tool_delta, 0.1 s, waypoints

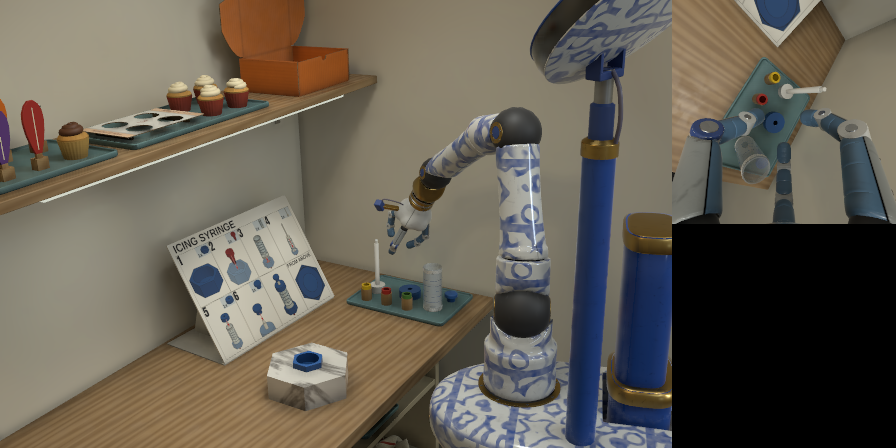R 123 755 1902, -32 83 46, 48 -28 83, 46, tips 0 -34 147, 26 15 147, -26 15 147. Camera 940, -2 35 94, 100 4 0

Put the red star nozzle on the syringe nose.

R502498527504506491487t500509498i490495497m510495497
